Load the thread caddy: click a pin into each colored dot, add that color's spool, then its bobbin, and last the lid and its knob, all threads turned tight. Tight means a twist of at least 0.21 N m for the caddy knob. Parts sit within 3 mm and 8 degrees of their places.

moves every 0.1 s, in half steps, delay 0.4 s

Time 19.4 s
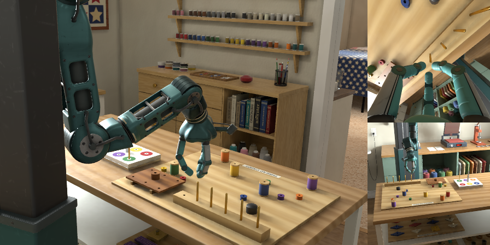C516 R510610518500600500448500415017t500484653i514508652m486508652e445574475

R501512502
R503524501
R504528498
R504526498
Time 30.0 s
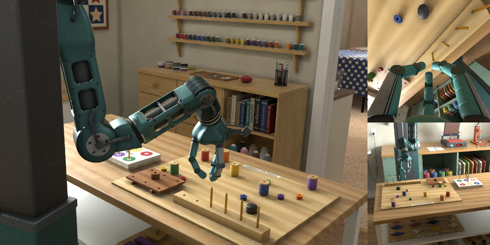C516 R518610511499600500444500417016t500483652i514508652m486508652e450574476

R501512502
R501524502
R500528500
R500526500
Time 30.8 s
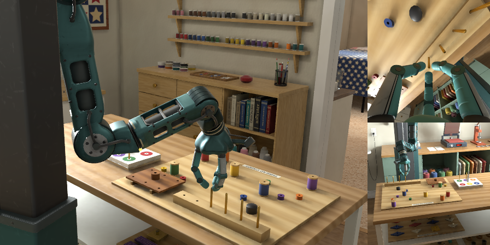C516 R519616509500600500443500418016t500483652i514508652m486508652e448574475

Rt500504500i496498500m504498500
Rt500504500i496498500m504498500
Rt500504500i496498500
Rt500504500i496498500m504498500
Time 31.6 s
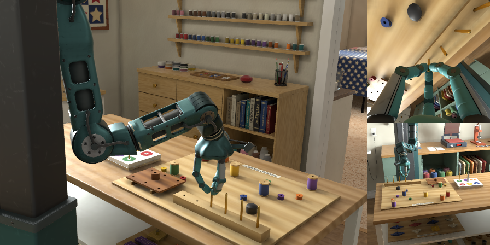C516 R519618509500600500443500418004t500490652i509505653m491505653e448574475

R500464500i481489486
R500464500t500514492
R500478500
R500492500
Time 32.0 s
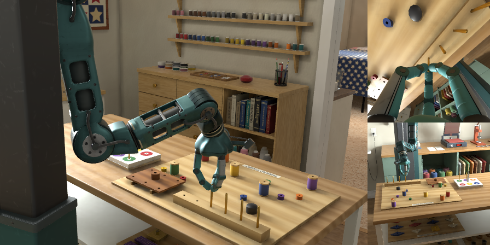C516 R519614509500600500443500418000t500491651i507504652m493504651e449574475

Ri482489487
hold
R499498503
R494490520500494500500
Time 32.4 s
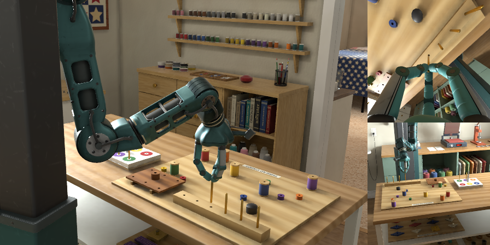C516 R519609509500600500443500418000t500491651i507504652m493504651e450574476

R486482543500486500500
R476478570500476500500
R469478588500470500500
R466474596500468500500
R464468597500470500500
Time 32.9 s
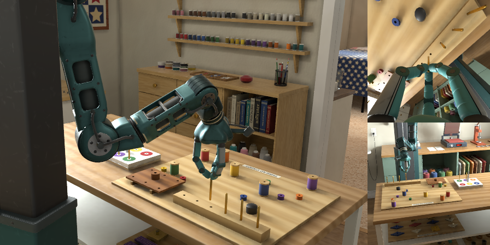C516 R518607514500600500447500415000t500491651i507504652m493504651e451574477

R464464595501470502500
R462460591501470502500
R462456591503472501500
R459454590503474501500
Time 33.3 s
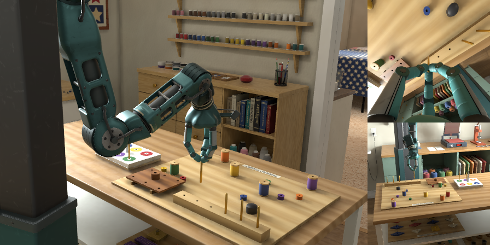C516 R511601534500600499468499405000t500491651i507504652m493504651e456572484

R459454589500476500500
R459454589500478500500
R456454588501478502500
R455454586501478502500
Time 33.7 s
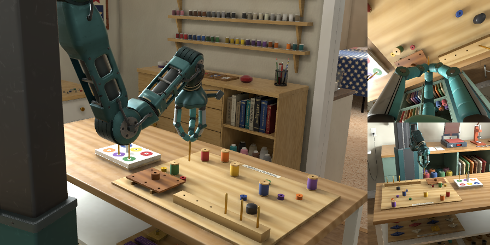C516 R503592553500600500488500401000t500491651i507504652m493504651e461568495

R453454587502478499500
R451456587502480499500
R449460586501480502500
R449462586501480502500
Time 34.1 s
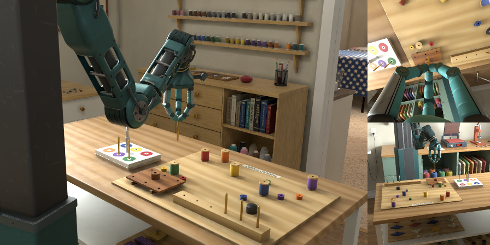C516 R493582573500600499505499400000t500491651i507504652m493504651e464562510

R447466587500482500500i482489487m517489488
R444472586502482499500
R444480580502482499500
R448488574503484501500
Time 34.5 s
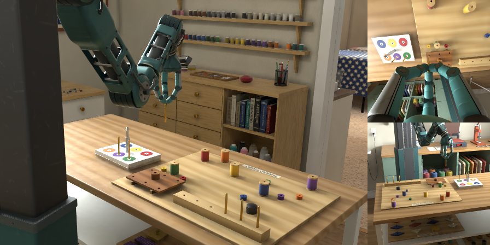C516 R481573594500600499522499403000t500491651i507504652m493504651e463552525

R456502559503488501500
R469510543500492500500
R486510522
R496502506i483489487m517489488
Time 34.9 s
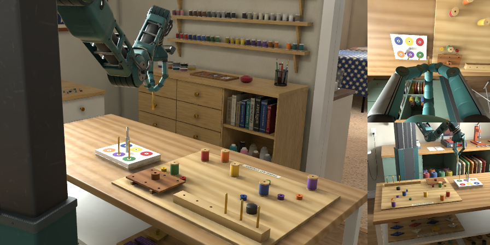C516 R471569609500600499533499406000t500491651i507504652m493504651e459542537

R499500498503500501500i483489487m517489488
Ri483489487m517489488
R502500499i483489487m517489488
Ri483489487m517489488
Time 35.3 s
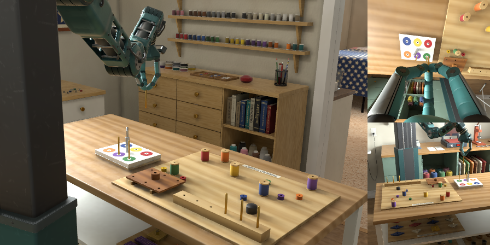C516 R466571615500600498536498407000t500491651i507504652m493504651e457538540

R500508500i483489487m517489488e500508500
R500520500i483489487m517489488e500520500
R500534500i483489487m517489488e500534500
R502544499i483489488m517489488e500542500
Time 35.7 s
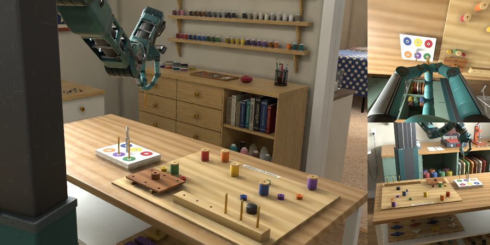C516 R466571615500600499536499407000t500491651i507504651m493504651e457538540

R500552500i483489488m517489488e499548498
R500554500i483489488m517489488e499548498
R500548500i483489487m516488488e499546498
R500542500i483489487m516488488e500542500
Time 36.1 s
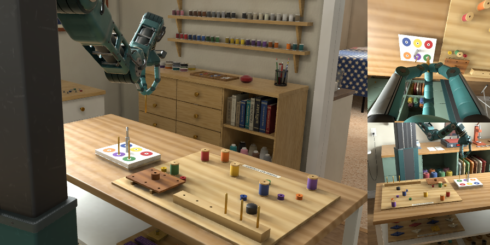C516 R466577615500600499536499407000t500491651i507504651m493504651e457545540

R500538500i483489487m516488488e500540500
R500538500i483489488m516488488e500540500
R500542500i483489488m516488488e500542500
R500542500i483489488m516488488e500542500
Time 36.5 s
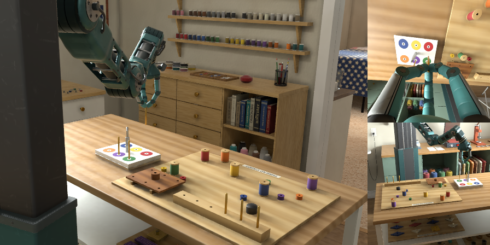C516 R466588615500600499536499407000t500491651i507504651m493504651e457555539

R500540500i483489488m516488488e500542500
R500540500i483489487m516488488e500542500
R500538500i483489487m516488488e500542500
R499530498i483488487m516488488e501538502
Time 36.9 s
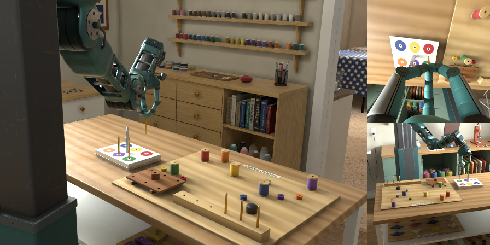C516 R466597615500600499536499407000t500491651i507504651m493504651e457564539

R500514500i483488488m516488488e501522502
Ri483489488m516488488
Ri483488488m516488488
Ri483488487m516488488
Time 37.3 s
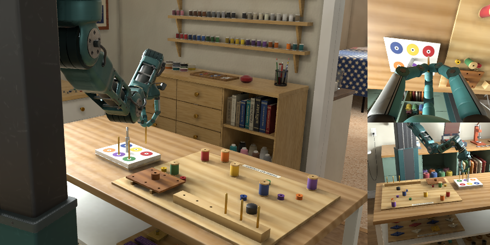C516 R466605615500600499536499407000t500491651i507504651m493504651e457573540

Rt500514492i483488487m516488488
Ri483488487m516488488
R502510499i483488487m516488488
R503522501i483488487m516488488
R503530503i483488487m516488488
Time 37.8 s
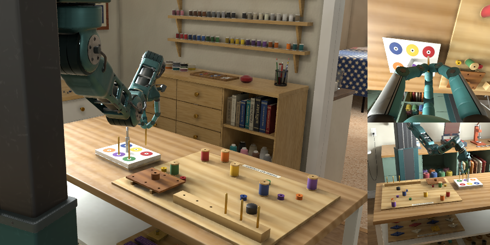C516 R466605615500600499536500407000t500491651i507504652m493504651e457573540

R503530501i483488487m516488488
R501526502i483488487m516488488
R500520500i483488487m516488488
R500514500i483488487m516488488
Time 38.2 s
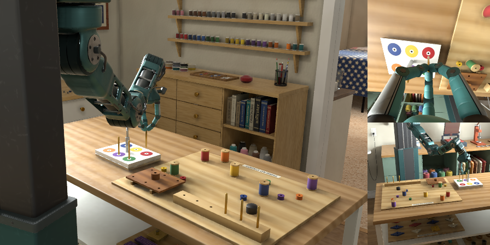C516 R467609615500600499536499407000t500491651i507504652m493504651e457574539

R500514500i483488487m516488488
R500510500i483488487m516488488
Ri483488488m516488489
Ri483488488m516488488
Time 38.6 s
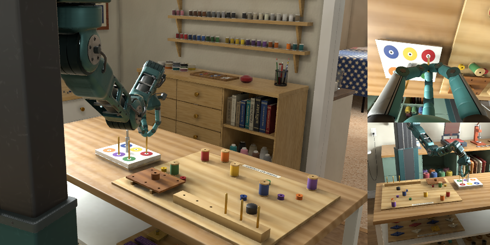C516 R467614615500600499536499407000t500491651i507504652m493504651e457576538

Ri483488488m516488488
Ri483488487m516488488
R500506500i483488487m516488488
R500512500i483488487m516488488
R499518498i483488488m516488489
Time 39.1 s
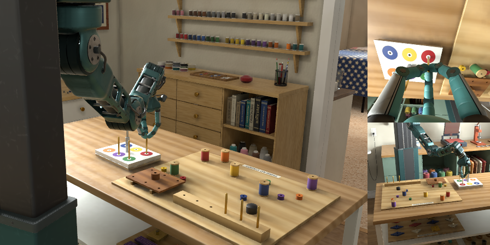C516 R467615615500600500536500407000t500492651i507504652m493504651e457576538

R499520498i483488488m516488489
R500522500i483488488m516488488
R500524500i483488488m516488488
R500524500i483488488m516487488
R500520500i483488488m516488489
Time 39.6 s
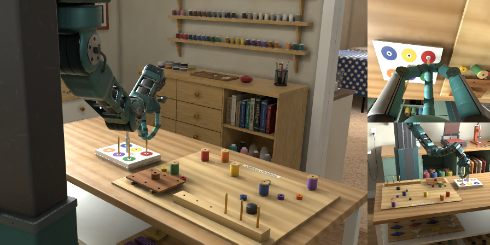C516 R467616615500600500536500407000t500492651i507504651m493504651e457576538

R499522498i483488488m515488489
Ri483488488m515488489
Ri483488488m515488489
Ri483488488m515488489
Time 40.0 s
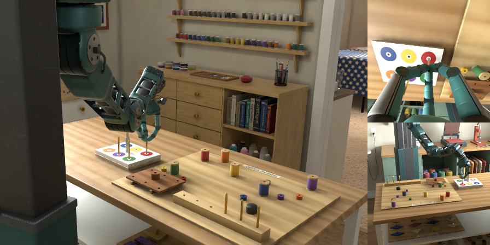C516 R467618615500600501536501407000t500492651i507504651m493504651e457577537

Rt500513493i484488489m515488490
R499514498t500506497i492494495m507494496
R499506498t500499500i499500500m501500500
R500500500i501500500m499500500
R500498500t500499500i501501500m499501500
R502482499t500498499i502501499m498501499
R501456497t500497499i503501499m497501499
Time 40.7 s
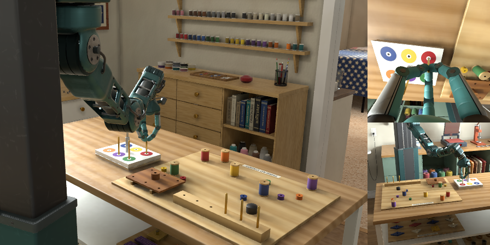C516 R467617615500600500536500407001t500491651i507504652m492504651e457577537

R514436483502504499500t500497499
R534434459502508499500t500499501i503502501m498501501
R553450432502514499500t500497501i504502501m497502501
R562474418503518501500t500497501
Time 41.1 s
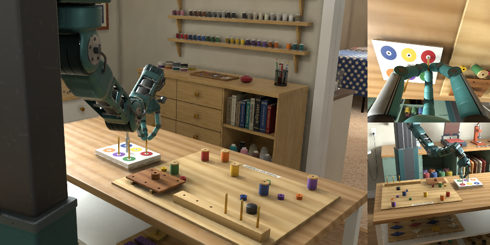C516 R467613615500600499536500407006t500488651i509505651m490506651e457576538

R567494409503520501500t500497501m498501501
R566502407502520499500
R562506404502520499500m499501501
R560508403502522499500
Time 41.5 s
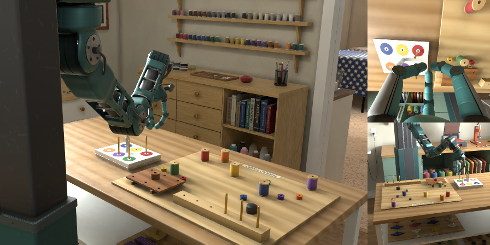C516 R477603602500600502527502404014t500485652i513508652m487507652e462581532

R558508404502522499500
R558508404502524499500
R557508402502524499500
R554508401501526497500
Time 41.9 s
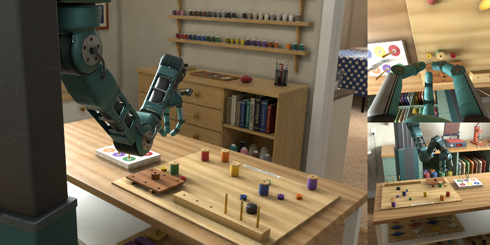C516 R490603582501600505512505401016t500483652i514508652m486508653e467590519

R552508400501526497500
R549508399501528497500
R548508397501530497500
R546508398501530497500
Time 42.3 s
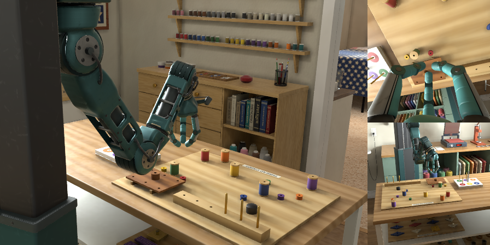C516 R502605561503600507494507400017t500483652i514508652m486508653e469597506

R544508397502530499500
R542508398501532497500
R541506396501534497500
R539504397501534497500
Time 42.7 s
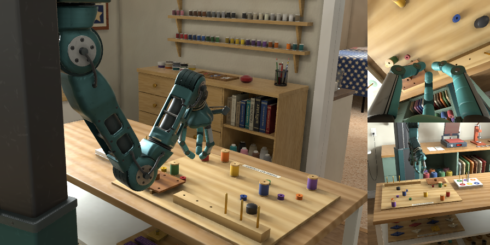C516 R513606539507599508473509404017t500483652i514508652m486508653e469601493

R535506406499532498500
R530506416498528496500
R523510435498522496500
R515514454499514498500
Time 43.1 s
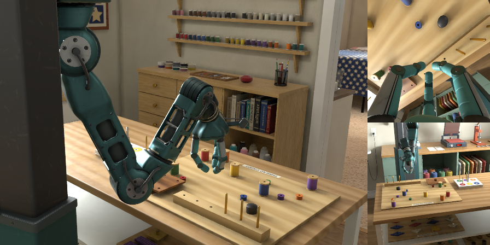C516 R522608516510599508450512414017t500483652i514508652m486508653e468604482

R508512474500508500500
R502506490
hold
hold
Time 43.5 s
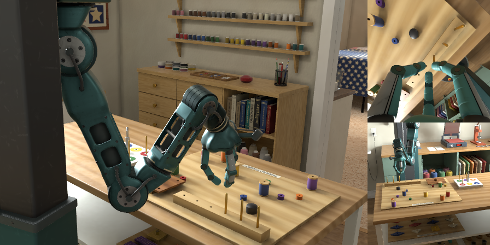C516 R527610501512599506437513423017t500483652i514508652m486508653e466605477

R501502502
R503512501
R503524501
R503528501
R501526502
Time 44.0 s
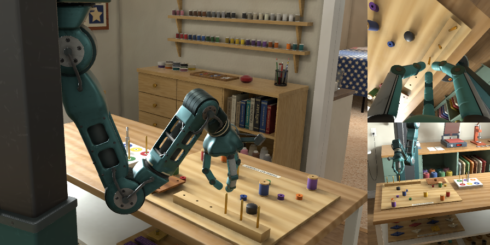C516 R527611500512599506436513424017t500483652i514508652m486508653e466605476

R501520502499500498500
R500514500t500503500i498499500m503498500
R500508500t500505500i497498500m505497500
R500502500
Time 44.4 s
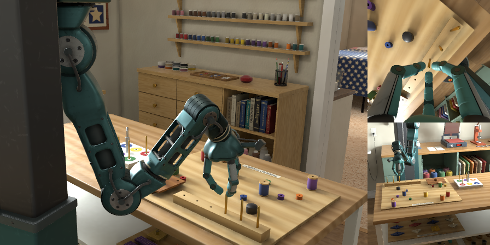C516 R528615500512599506436512424017t500483652i514508652m486508653e462606476

Rt500505500i496498500m505497499
R500500500t500505500i496498500m505497499
Rt500505500m505497500
Rt500501500i499500500m501500500
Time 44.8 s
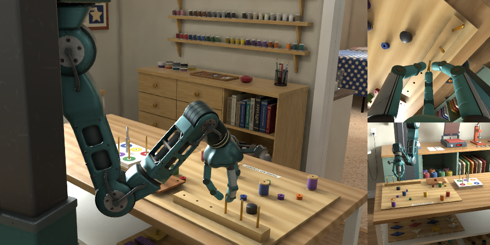C516 R528618500513599506436513424009t500487652i512507652m489506653e460607476

R500496500t500506496i492496495m507496495
R500490500t500511493i485491490m514492489
R500480500t500516490i480488486m520489485
R500470500i481489487m518490487
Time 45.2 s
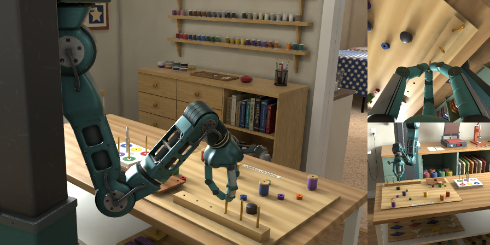C516 R528618500513599506436513424004t500491653i510506653m492504653e460607476

R500464500t500514492
R500464500
R500478500
R500492500
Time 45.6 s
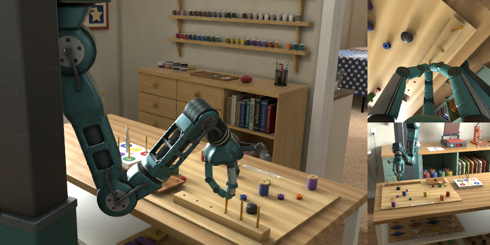C516 R528615500513599506436513424000t500492651i509505652m494504651e463606476

hold
hold
R494492520500492500500
R486484541500482500500
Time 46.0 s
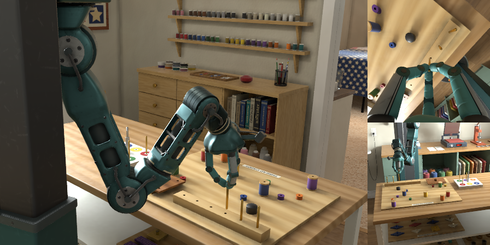C516 R528609500513599505436513424000t500492651i509505652m494504651e467605477

R478484563500474500500
R471488577498468501500
R466492585498462501500
R465492588500460500500
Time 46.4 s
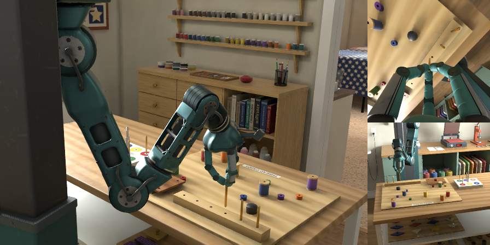C516 R526607505513599506441513420000t500492651i509505652m494504651e468604478

R462490587500462500500
R460488588500462500500
R459486590501462502500i481489486m517491488
R458484591501462502500
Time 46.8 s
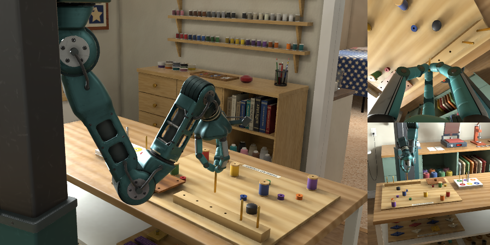C516 R520605522511599508464511407000t500492651i509505652m494504651e470603485

R456484592500462500500
R452484594500462500500
R450482595500464500500
R448482595500464500500i481489487m517491488
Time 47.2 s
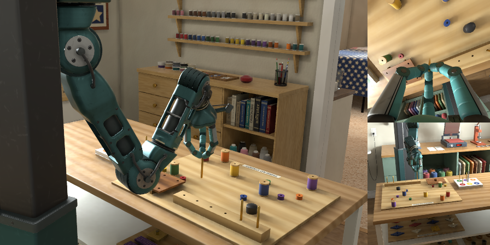C516 R511602542508599510491511401000t500492651i509505651m494504651e472600495

R448482594500464500500m517491488
R444482595502464499500m517491489
R443482593502466499500m517492489
R442482591500468500500m517492489
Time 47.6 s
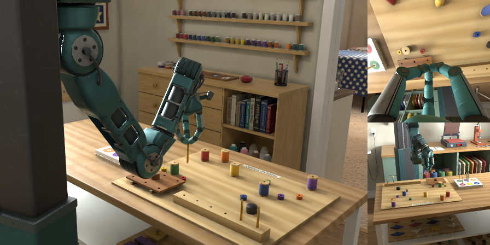C516 R500599562505599511519510402000t500492651i509505651m494504651e472594508

R440484590500468500500m518492489
R438484591500468500500m518492489
R436486588502470499500m518492488
R436486588503472501500m518492488
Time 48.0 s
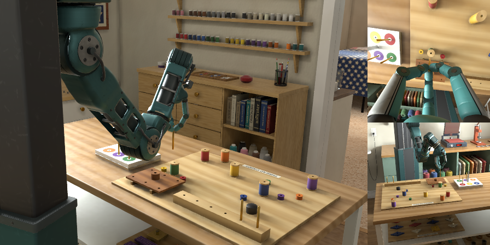C516 R488595583503599511543509410000t500492651i509505651m494504651e470587522

R434490587501472502500m518492488
R433492585500472500500m518492488
R431506581502474499500m518492488
R435524575502476499500m518492488
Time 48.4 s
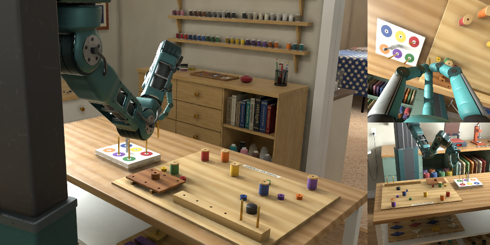C516 R474592602500599511562509422000t500492651i509505651m494504651e465577534

R452546554502482499500m518492488
R472558535502488499500m518492488
R489556516m518492488
R499540503503498501500m518492488
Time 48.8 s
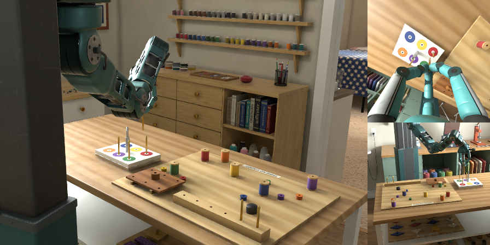C516 R460594620498599510577508436000t500492651i509505651m494504651e459566545

R502522499m518492488
R502508499m518492488
Rm518492488
Rt501513492m518492488
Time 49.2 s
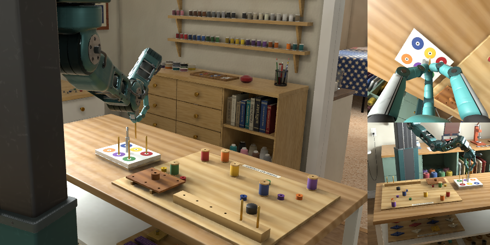C516 R456605624498599511580508441000t500492651i509505651m494504651e456565545

R500502500t501513492m518492488
R502514504498500501500t501513492m518492488
R502526505496500502500m518492488
R503528507m518492488
R501528506m518492488
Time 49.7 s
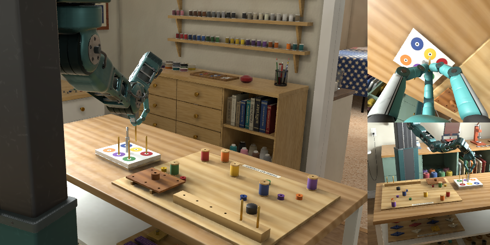C516 R456606624498599511580508441000t500492651i509505651m494504651e456566545

R499522503m518492488
R500516500500500500500m518492488
R499514498m518492488
R500512500m518492488
